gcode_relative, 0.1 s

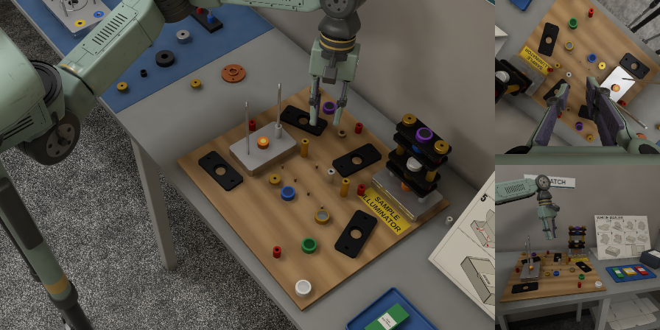R 675 -298 991, -21 -15 -97, -58 82 0, 30. Base. Camera 35 -824 1909, 38 46 -80, 76 -65 -1

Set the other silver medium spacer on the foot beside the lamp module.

G91 G1 X0.9 Y-8.2 Z-20.3
